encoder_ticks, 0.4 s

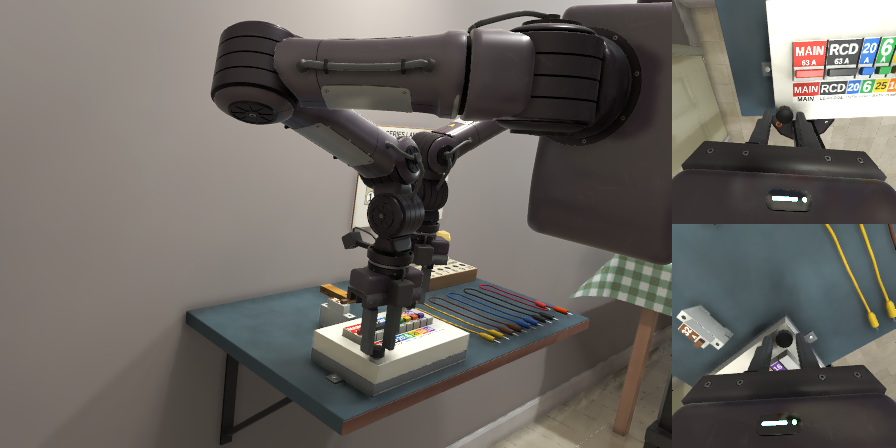R joints 95 22 -121 100 -61 0 19, 437 -85 85, 0 0 -100, -54 -84 1, 33. L joints 86 40 -114 125 -69 -18 -16, 318 135 84, 0 -1 -100, -13 -99 1, 33. Torso joints 793. Base. Camera -228 791 458, 70 -68 -22, -67 -73 12
3133,2296,672,3181,1355,2050,2263,33,3023,2507,752,3466,1263,1848,1869,33,793,0,0,2048

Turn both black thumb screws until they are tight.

3204,2254,574,3196,1447,2100,1690,33,2974,2516,805,3460,1223,1824,2480,33,794,0,0,2048
